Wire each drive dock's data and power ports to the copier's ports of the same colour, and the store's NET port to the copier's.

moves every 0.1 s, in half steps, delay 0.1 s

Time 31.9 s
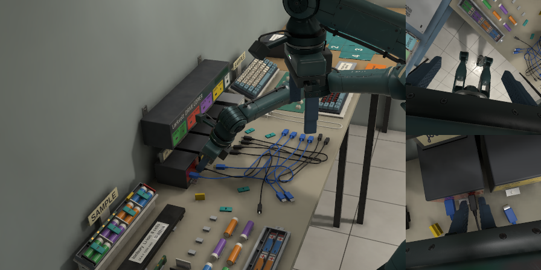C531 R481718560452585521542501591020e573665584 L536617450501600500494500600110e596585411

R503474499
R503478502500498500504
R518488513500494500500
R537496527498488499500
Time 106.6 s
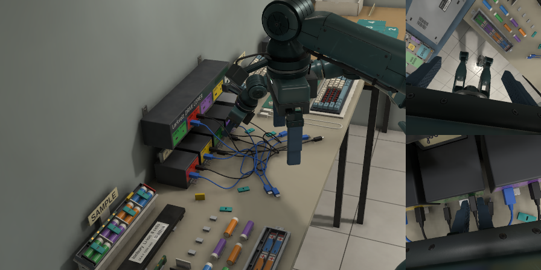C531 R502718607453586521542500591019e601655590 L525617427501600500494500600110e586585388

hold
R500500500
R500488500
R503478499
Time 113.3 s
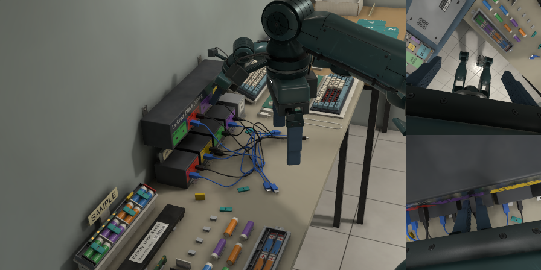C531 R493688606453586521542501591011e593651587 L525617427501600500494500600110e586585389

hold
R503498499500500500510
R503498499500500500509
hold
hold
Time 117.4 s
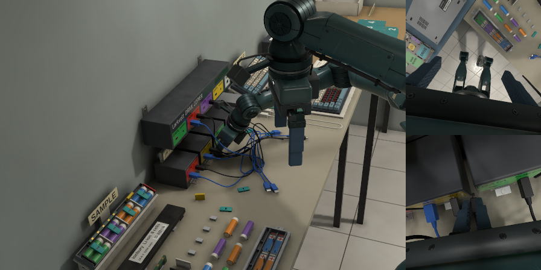C531 R494724589453585523547502588010e592659586 L526617427500600501494499600110e586584388

hold
hold
R502510504
R506500501
R514498499
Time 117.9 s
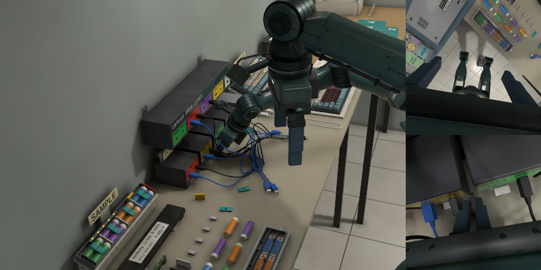C531 R494725589454585524547501588011e592659586 L525617427501600501494500600110e586585388

R520498498499500497510
R513498498500500500507
hold
hold
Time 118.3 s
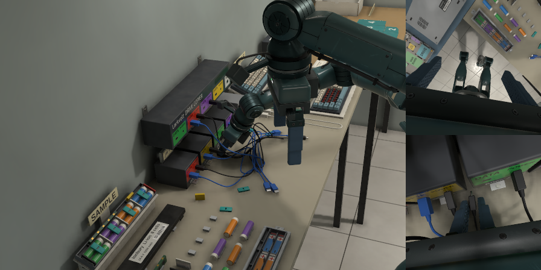C531 R497724589455586524547500588017e594658587 L525617427501600500494500600110e586585388

hold
hold
R500482500500496500500
R497462498498494499503
R488450488498492499500
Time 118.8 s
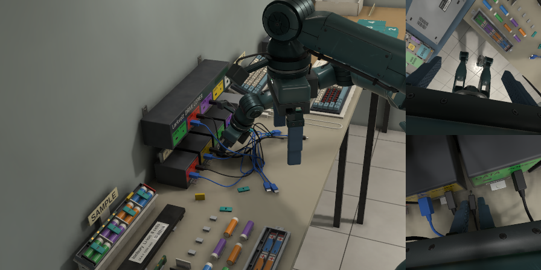C531 R497723589455586523546500589017e595658587 L525617427501600500494500600110e586585388

R480456479500492500500
R472472472
R467484469e474498489
R469488470
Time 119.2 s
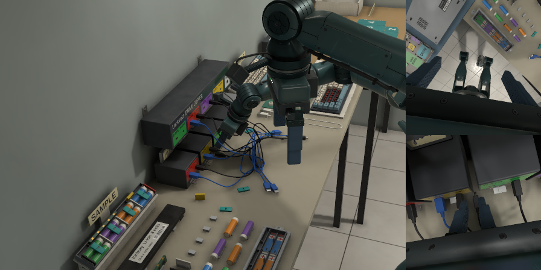C531 R495716587456587522543499590019e593657587 L525617428501600500494500600110e586585389

hold
hold
hold
hold
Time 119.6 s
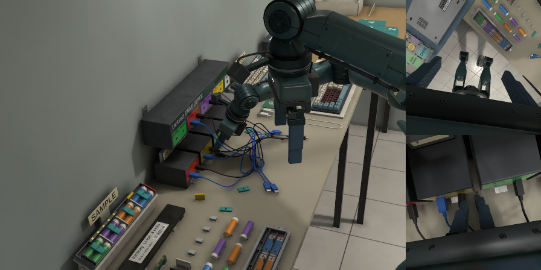C531 R495716587458588523543497590018e592656586 L526616428500600500494500600110e586585389

hold
hold
hold
hold
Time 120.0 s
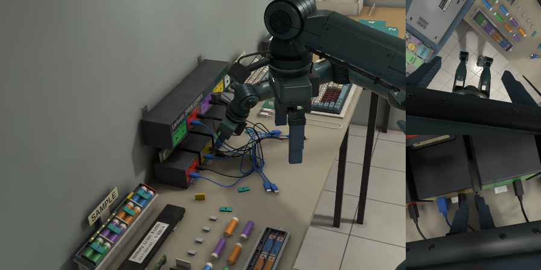C531 R495716587458588523543497590018e591656586 L526616428500600500494500600110e586585389

R458498468493496512500
R448504462491494515500
R473516484495498509500
R483514490496498507500
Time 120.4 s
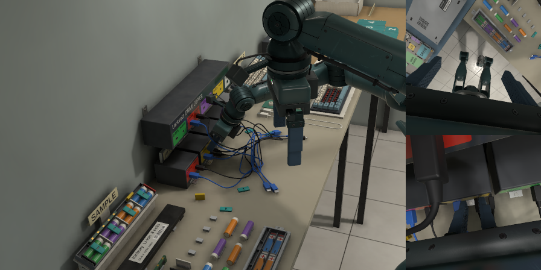C531 R488715581453586519540502591021e588657584 L525617427501600500494500600110e586585388

R485516491498498503479
hold
hold
R483516485496496502500
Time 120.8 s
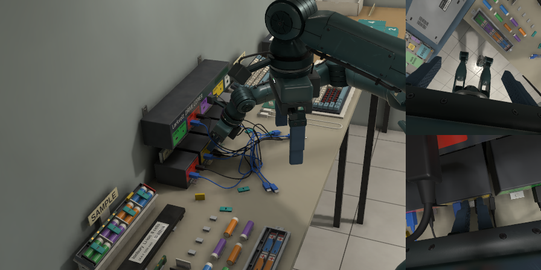C531 R489716582451585520542503591010e589658584 L526617427500600500494500600110e586585389

hold
hold
R486514489
hold
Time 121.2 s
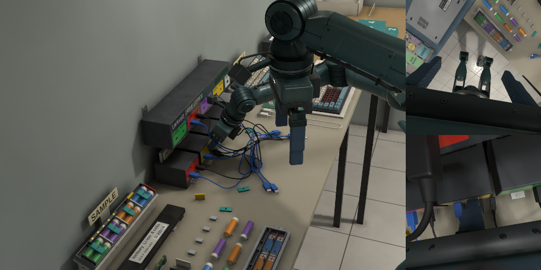C531 R488716582450585519541503591000e589658584 L526617427500600500494500600110e586585389

hold
R483504485
R482494480
R479484476
R481476477498496503524
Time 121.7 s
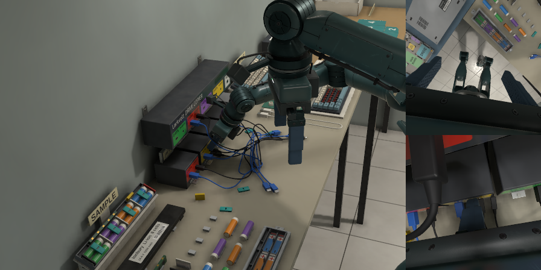C531 R488715581451585519542503591000e588658584 L526617428500600500494500600110e586585389

R490478485
R500484496
R510490506
R514498508
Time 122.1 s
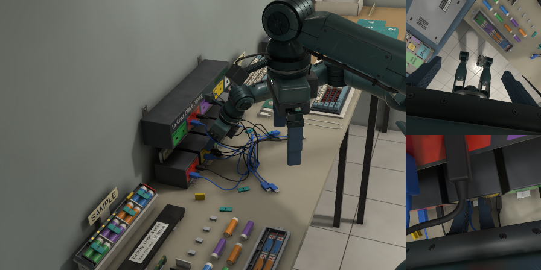C531 R487712579450585517540505592022e588657584 L525617427501600500494500600110e586585389

R510500503
hold
hold
hold
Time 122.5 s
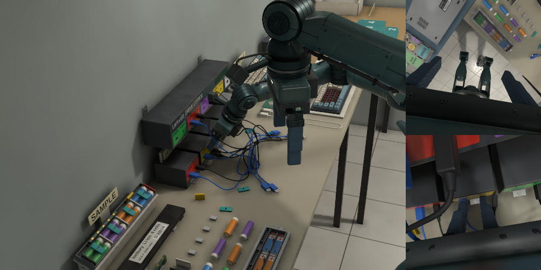C531 R489712579449584518540505592024e590657585 L525617427501600500494500600110e586585389

hold
R507504509501502498500
R511506516503502495500
R512508519504504493500
R510506515
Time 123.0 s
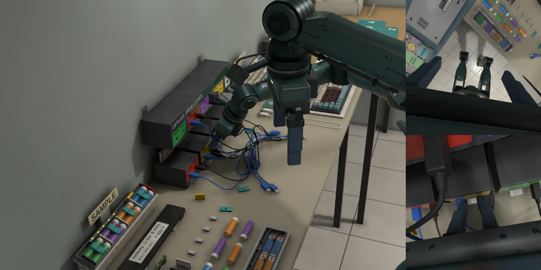C531 R490713581451585519541503591024e591657586 L525617427501600500494500600110e586585389

R506504510502502497500
hold
hold
hold
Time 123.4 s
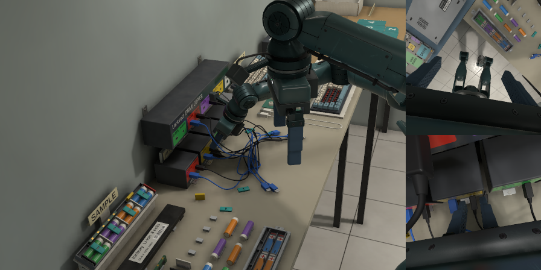C531 R492714583454586521542501591024e591657586 L525617427501600500494500600110e586585389

R496512500
R493524500498498499500
R493528500
R496522502
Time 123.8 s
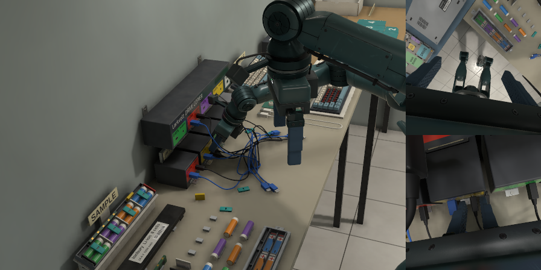C531 R491717583454586520541501591024e590658585 L525617427501600500494500600110e586585389

hold
R500504500
hold
R500500500499500502476
hold
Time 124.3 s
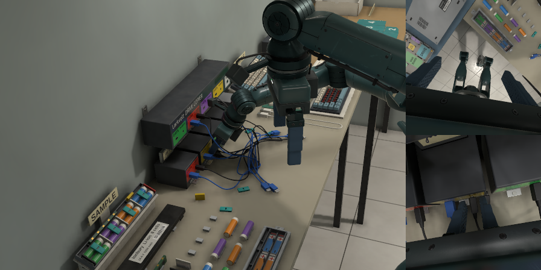C531 R490719584454586520541501591024e589658585 L525617427501600500494500600110e586585389

hold
hold
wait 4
R495500501502500501500
R488500504502500504500
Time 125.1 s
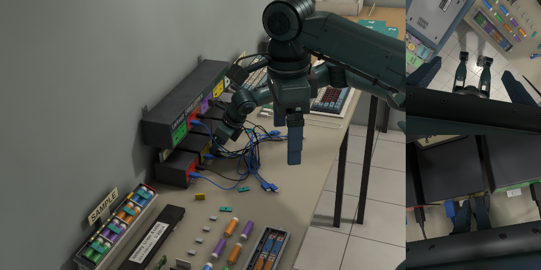C531 R490719584453586520541502591011e590658585 L525617427501600500494500600110e586585389

R482500508
R476498509503500507500
R478498510
hold
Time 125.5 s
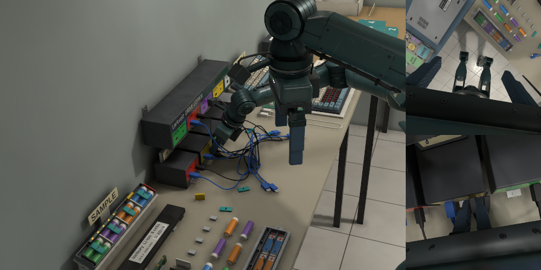C531 R490719584454586520542501591011e589659584 L526617427500600501494499600110e586585389

R478500510502500508500
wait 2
R472498511504500512500
R471498513505500515500
R471498513502500508500
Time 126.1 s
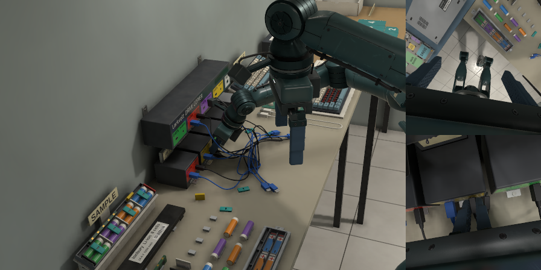C531 R490719584453586521542500591011e589659584 L526616427500600501494499600110e586585389

R472500511499500502500
R472500511499500502500
hold
hold
